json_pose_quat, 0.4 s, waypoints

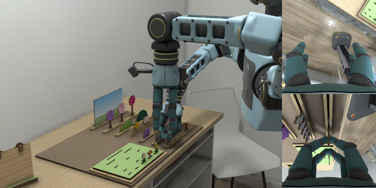R 378 -200 60, 16 34 -93, -90 43 0, 0, tips 18 -7 130, 19 6 130, -19 3 131, -19 -6 130. L 363 305 335, 0 0 -100, 0 -100 0, 112, tips 19 66 131, 19 -66 131, -19 -66 131, -19 66 131. Base. Camera 324 1222 676, 10 -95 -30, -99 -11 -1
{"right": {"position": [0.378, -0.200, 0.060], "rotation": [0.162, -0.525, 0.829, 0.103], "gripper": 0.000, "thumb": [0.018, -0.007, 0.130], "index": [0.019, 0.006, 0.130], "middle": [-0.019, 0.003, 0.131], "ring": [-0.019, -0.006, 0.130]}, "left": {"position": [0.363, 0.305, 0.335], "rotation": [0.000, 1.000, 0.000, -0.001], "gripper": 0.112, "thumb": [0.019, 0.066, 0.131], "index": [0.019, -0.066, 0.131], "middle": [-0.019, -0.066, 0.131], "ring": [-0.019, 0.066, 0.131]}, "base": [0.000, 0.000, 0.000]}

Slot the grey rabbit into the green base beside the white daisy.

{"right": {"position": [0.390, -0.172, 0.119], "thumb": [0.019, 0.019, 0.114], "index": [0.019, -0.032, 0.102], "middle": [-0.019, -0.034, 0.100], "ring": [-0.019, 0.029, 0.103]}, "left": {"rotation": [0.001, 1.000, 0.000, 0.000]}}
